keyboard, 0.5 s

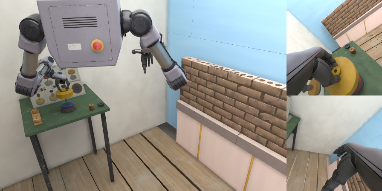R -6 448 1335, 1 100 4, -2 -4 100, 96, tips 15 -12 123, 26 105 124, 5 106 125, -16 106 122, -40 102 103. L -598 585 1345, 0 100 0, -80 0 -60, 24, tips 15 -27 124, 22 -66 125, 5 -65 125, -12 -43 56, -28 -40 51. Base. Camera 1607, -2 44 90, 100 4 0

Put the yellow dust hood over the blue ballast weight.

L> f26 x15
